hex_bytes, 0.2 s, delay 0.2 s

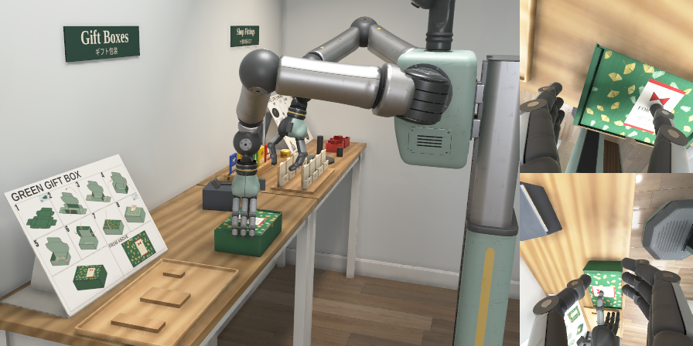R 84 431 1783, -22 97 -11, 93 18 -31, 45, tips 0 -32 145, 23 30 146, 0 31 147, -23 31 146. L -33 550 1540, -2 100 -1, 4 1 100, 126, tips 0 76 144, 23 -72 147, 0 -72 146, -23 -72 147. Base. Camera 1408, 0 25 97, 100 -2 0

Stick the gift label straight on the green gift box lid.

808801800800800800A4680080080080080080080080080080080080079B7E07D280080080000D8007F4809800800800800800800800800800800800800
